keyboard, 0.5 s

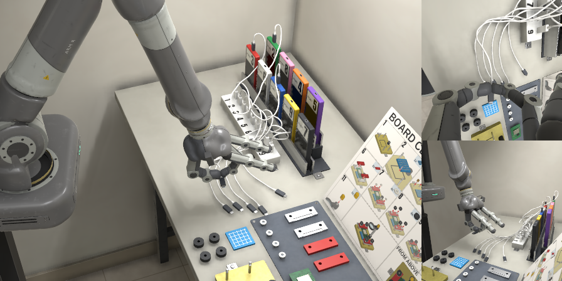R 34 1167 1165, 28 95 12, 95 -29 10, 0, tips 0 -12 158, 30 126 156, 0 7 161, -30 126 156. Base. Camera 1251, 0 67 74, 100 -1 0

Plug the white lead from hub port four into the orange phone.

> d34 r74 w51 i14 e13 l7
